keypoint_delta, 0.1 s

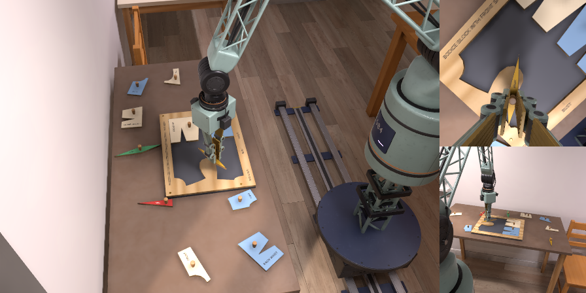R -16 1037 912, 0 100 -1, 70 1 72, 12. Camera 1123, 0 74 68, 100 0 0

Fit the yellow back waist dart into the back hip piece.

R508499551500501512501501496
